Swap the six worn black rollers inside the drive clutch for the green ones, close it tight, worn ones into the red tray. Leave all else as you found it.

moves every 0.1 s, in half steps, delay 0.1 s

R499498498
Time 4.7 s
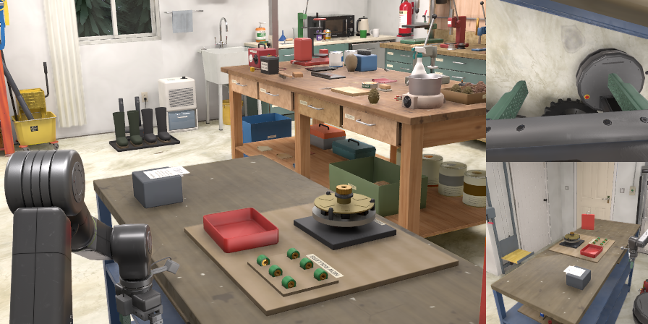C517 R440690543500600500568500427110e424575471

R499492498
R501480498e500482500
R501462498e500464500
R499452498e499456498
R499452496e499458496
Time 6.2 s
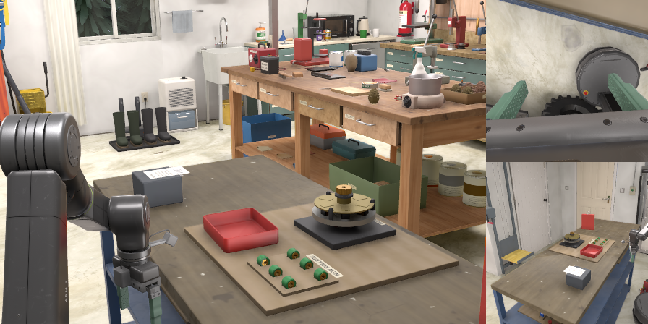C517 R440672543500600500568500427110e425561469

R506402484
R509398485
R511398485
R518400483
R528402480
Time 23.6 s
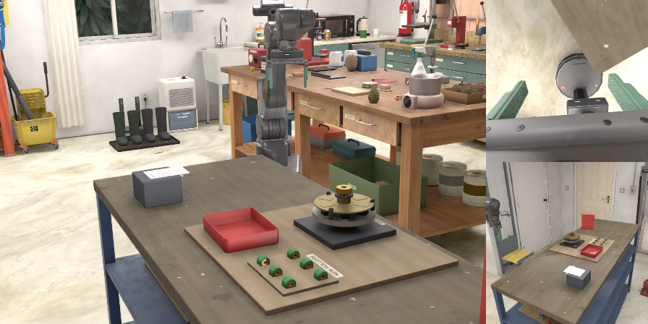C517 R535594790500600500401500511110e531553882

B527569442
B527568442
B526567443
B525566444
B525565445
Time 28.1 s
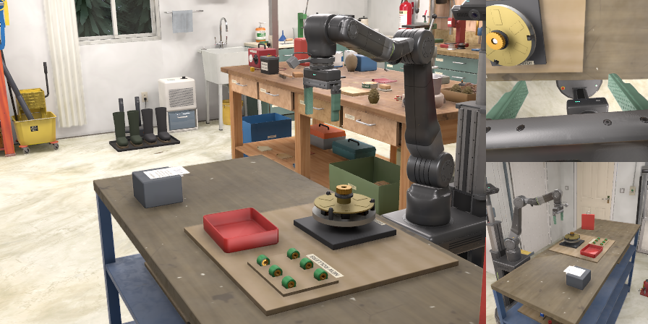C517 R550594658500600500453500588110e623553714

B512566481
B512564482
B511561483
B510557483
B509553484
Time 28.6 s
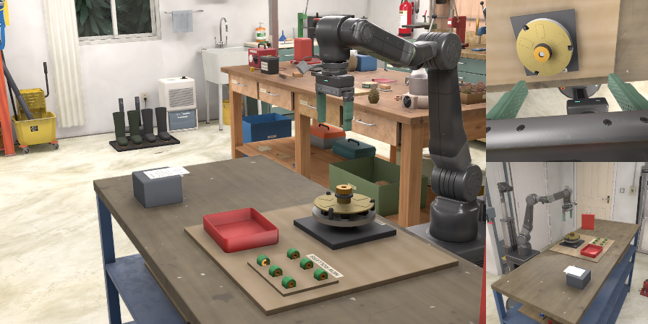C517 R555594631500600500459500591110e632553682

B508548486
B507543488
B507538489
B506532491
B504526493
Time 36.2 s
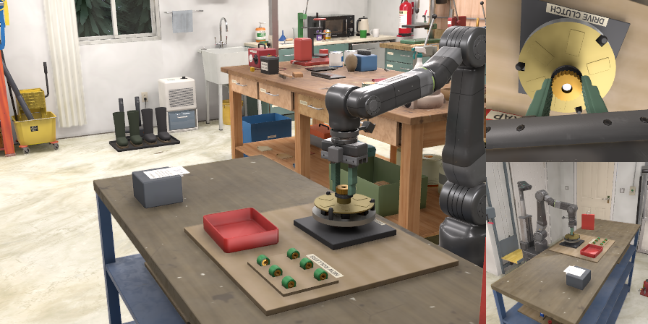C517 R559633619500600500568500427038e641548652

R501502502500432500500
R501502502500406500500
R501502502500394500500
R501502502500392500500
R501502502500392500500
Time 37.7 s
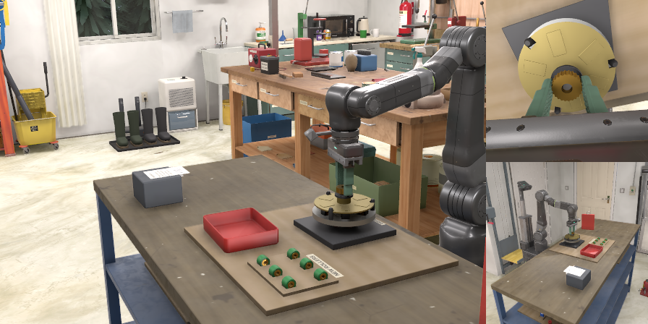C517 R559633619500600501464500593038e641548652

R498504501500392500500
R498504501500392500500
R500504500500392500500
R500504500500392500500
R500504500500392500500
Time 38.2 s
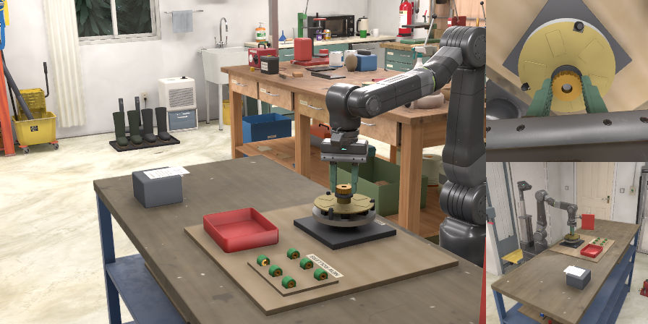C517 R559633619500600500402500518038e641548652

R500504500500392500500
R500504500500392500500
R501504502500390500500
R501504502500390500500
R501504502500392500500
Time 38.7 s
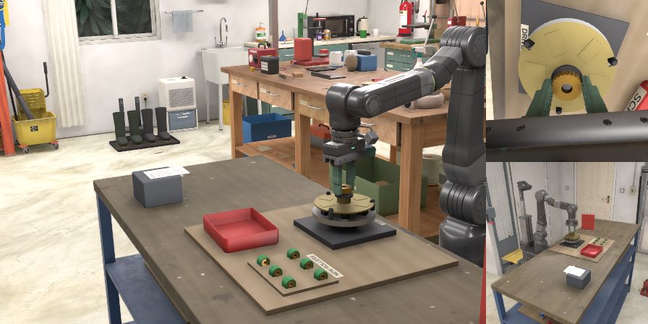C517 R559633619500600500434500425038e641548652

R501504502500392500500
R501506502500392500500
R501506502500400500500
R501506502500438500500
R501506502500478500500
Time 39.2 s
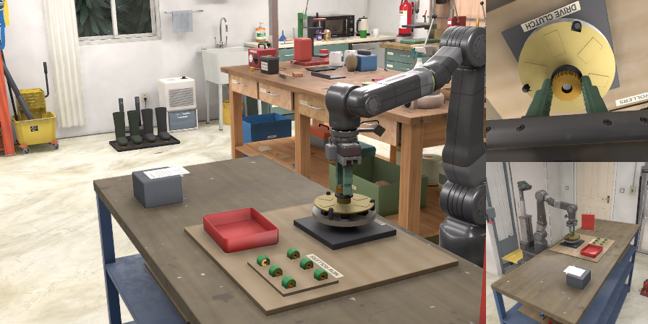C517 R559633619500600500528500404038e641548652

hold
hold
R501506502500500500510
R501506502500500500509
hold
hold
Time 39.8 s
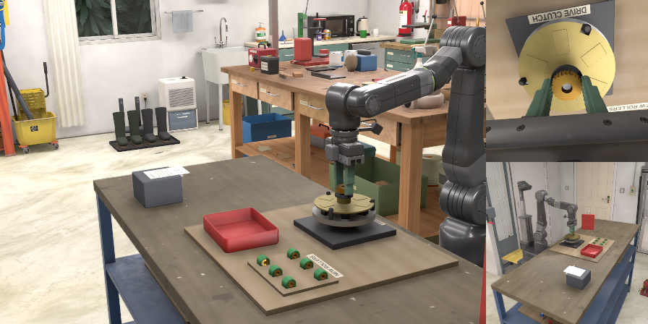C517 R559633619500600500538500407043e641548652

R501500502500502500500
R502496499500516500500
R502494499500536500500
R500494500500566500500
R501498502500594500500
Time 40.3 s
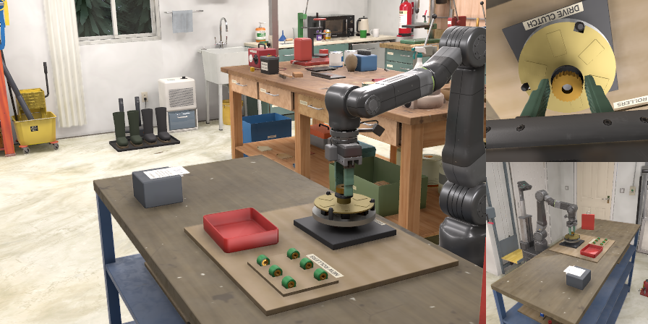C517 R559633619500600500518500402047e641548652

R501500502500604500500
R502500501500606500500
R502500499500608500500
R500500500500608500500
R500498500500608500500
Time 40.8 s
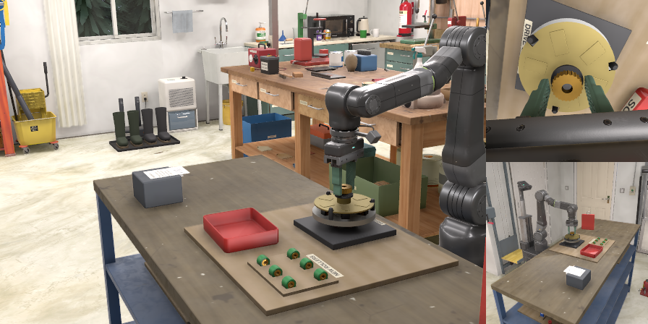C517 R559633619500600500427500432047e641548653

R502498501500608500500
R502500501500606500500
R500500500500606500500
R500500500499608498500
R502500501499608498500
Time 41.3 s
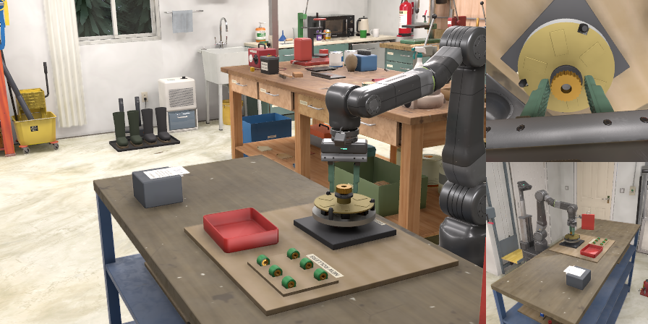C517 R559633619500600500404500528047e641548653

R502500501500608500500
R500498500500608500500
R500498500500606500500
R501500502500606500500
R502500501500608500500
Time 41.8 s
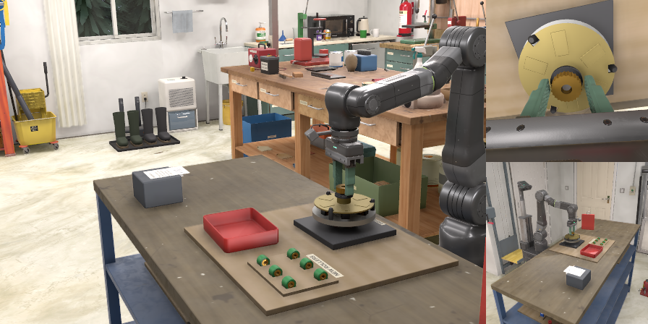C517 R559633619500600500474500597047e641548652

R502500501500608500500
R502500499500606500500
R500500500500606500500
R500498500500608500500
R501498502500608500500
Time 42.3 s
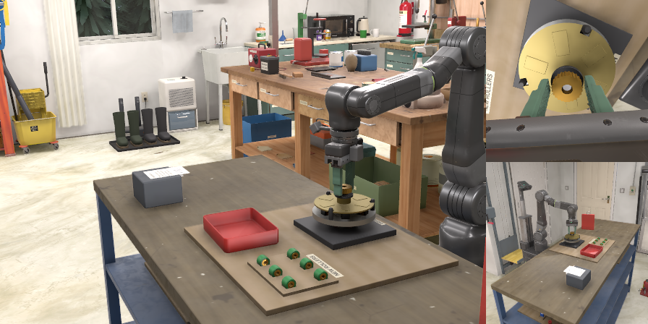C517 R559633619500600500570500572047e641548652

R502500501498608501500
R502500499498608501500
R500500500500606500500
R500500500500606500500
R502498501500608500500
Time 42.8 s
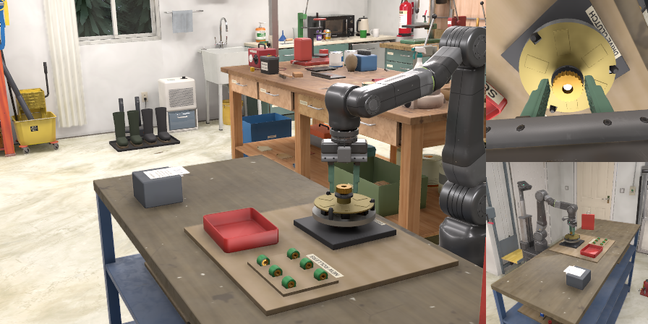C517 R559633619500600500597500477047e641548652

R502498501500600500500
R501500502500562500500
R500500500
hold
R502500499500500500460
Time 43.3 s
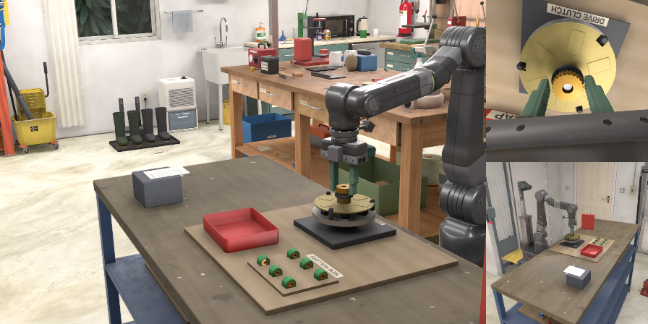C517 R559633619500600500568500427047e641548652

R502500501500500500460
R501498502500500500460
R501498502
R501500502500500500461
hold
R501500502500496500500
R501498502500484500500
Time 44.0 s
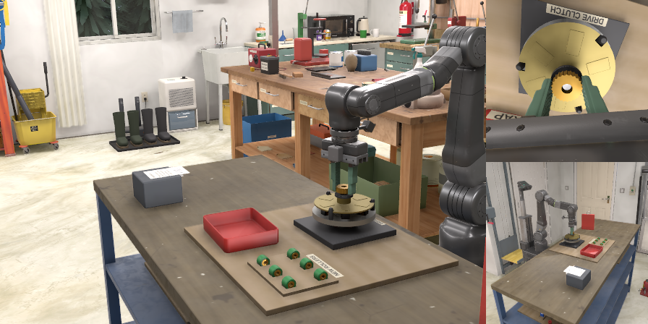C517 R559633619500600500568500427038e641548652

R501498502500464500500
R501498502500434500500
R501498502500406500500
R501498502500394500500
R501498502500394500500
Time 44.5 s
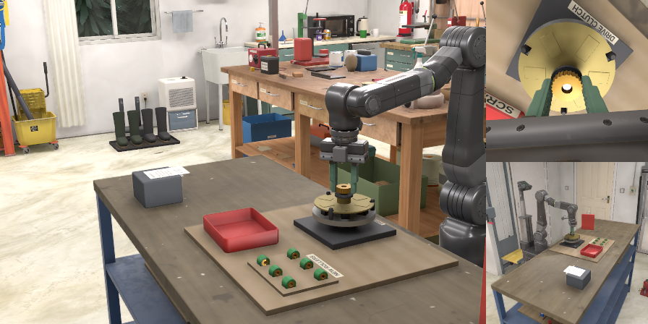C517 R559633619500600500595500468038e641548652

R501498502500394500500
R501498502500392500500
R501498502500392500500
R501498502498392501500
R501498502498392501500
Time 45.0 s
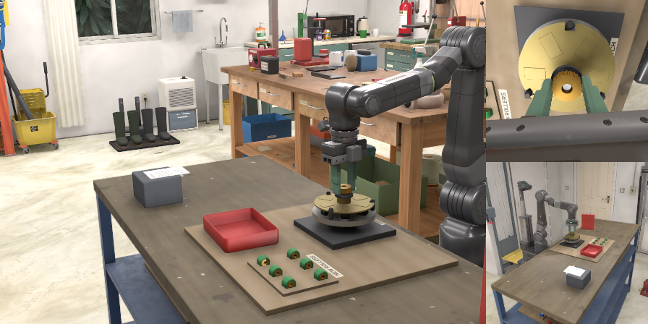C517 R559633619500600500576499564038e641548652

R501498502500392500500
R501498502500392500500
R501498502498394501500
R501498502498394501500
R501498502498392501500
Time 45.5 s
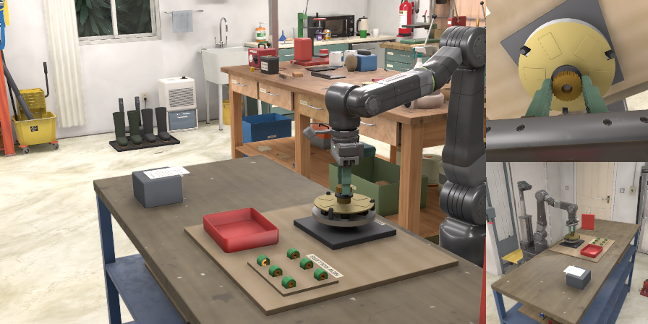C517 R559633619500600500484500599038e641548652

R501498502498392501500
R501498502498392501500
R501500502498392501500
R501500502500392500500
R501500502500394500500
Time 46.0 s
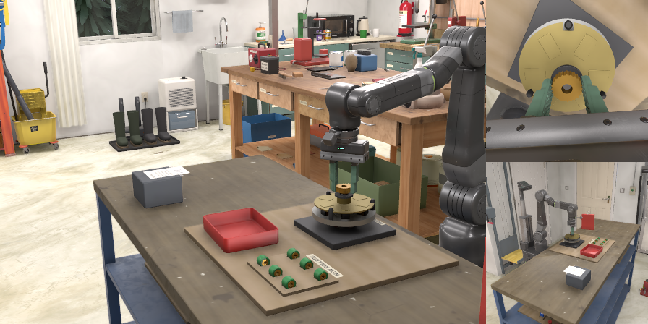C517 R559632619500600500407500537038e641548653

R501500502500394500500
R501500502500392500500
R501500502500392500500
R501500502500392500500
R501500502500392500500
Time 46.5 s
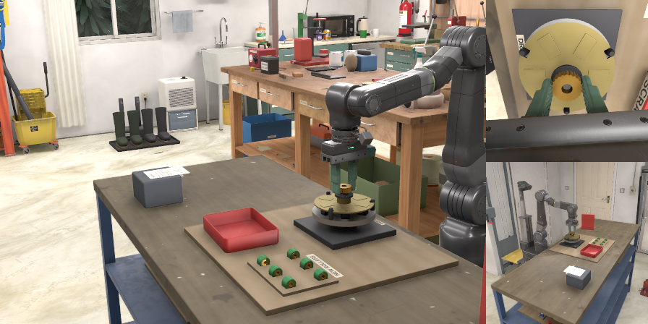C517 R559632619500600500420500440038e641548653

R501500502500392500500
R501500502500392500500
R501500502500392500500
R501500502500400500500
R501500502500440500500
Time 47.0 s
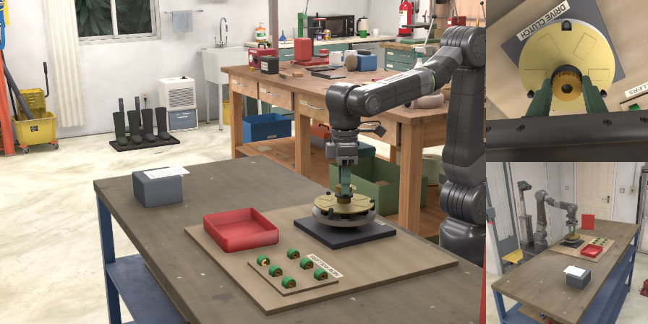C517 R559632619500600500511500401038e641548653

R501500502500480500500
hold
hold
R501500502500500500510
R501500502500500500509
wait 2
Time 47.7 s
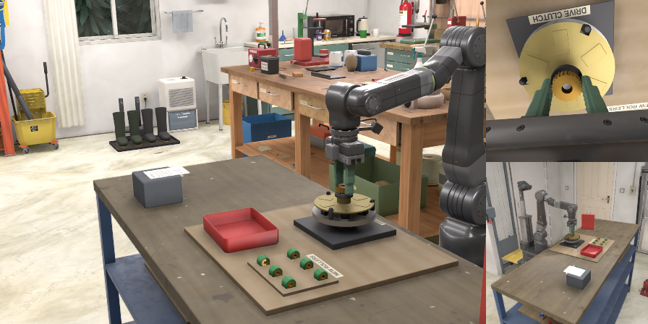C517 R559632619500600500538500407038e641548653

hold
hold
R500500500500502500500
R500500500500516500500
R500498500500536500500
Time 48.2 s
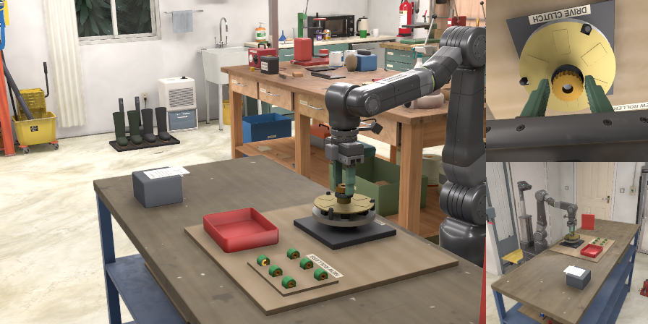C517 R559632619500600500535500406047e641548652

R502498501500566500500
R502498501500594500500
R502498499500606500500
R500500500500606500500
R501500502500606500500
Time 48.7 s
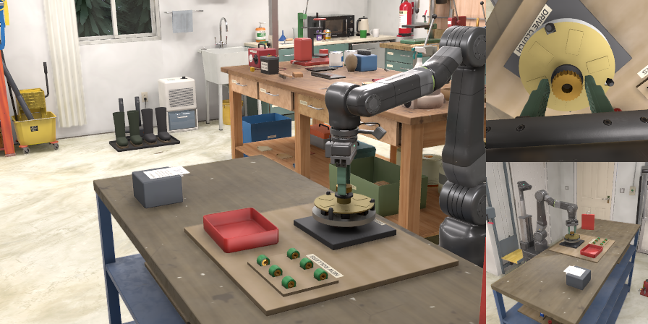C517 R559632619500600500460500408047e641548653

R501500502500608500500
R502500499500608500500
R502500499500608500500
R502498501500608500500
R501498502500606500500
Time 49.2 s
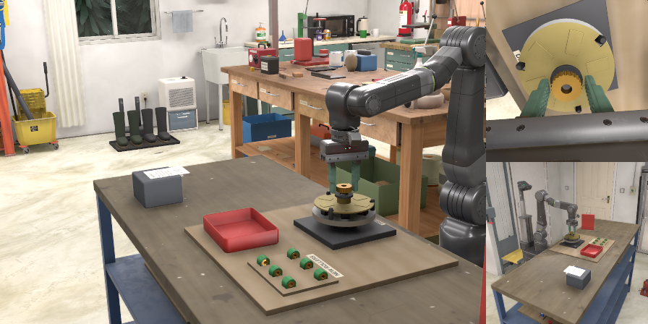C517 R559632619500600500401500488047e641548653

R501500502500606500500
R500500500499608498500
R502500499499608498500
R502500499500608500500
R502498501500606500500
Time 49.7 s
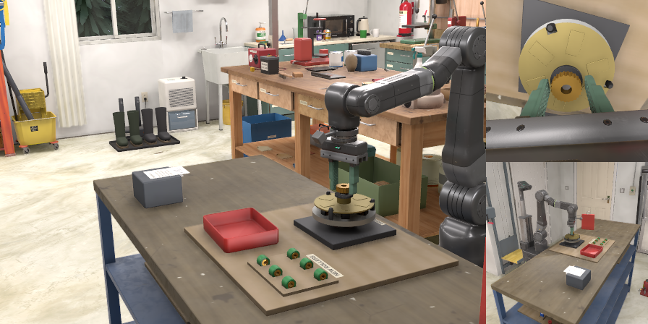C517 R559632619500600500438500579047e641548652

R501498502500606500500
R501500502500608500500
R500500500500608500500
R502498499500608500500
R502498499500608500500
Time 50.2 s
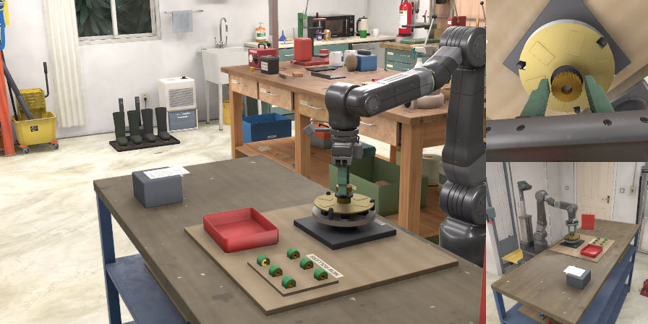C517 R559632619500600500535500594047e641548652

R501500502500606500500
R501500502500606500500
R502500499500608500500
R502500499500608500500
R501498502500606500500
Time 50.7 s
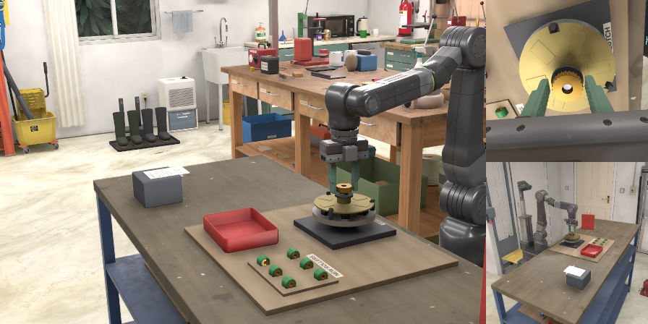C517 R559632619500600500598500518047e641548652

R501498502500606500500
R502500499500608500500
R502500499500600500500
R501500502500562500500
R501498502
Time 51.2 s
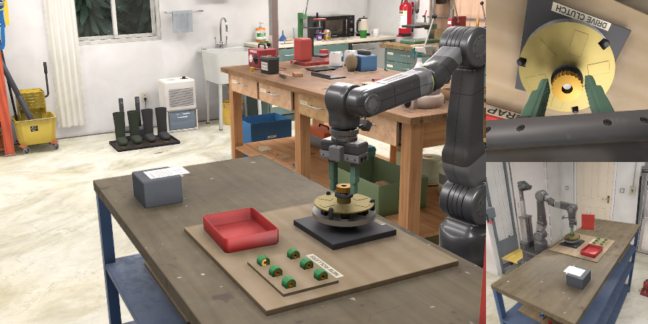C517 R559632619500600500571500430047e641548652

hold
R502500499501500502460
R500500500501500502460
R501500502500500500460
hold
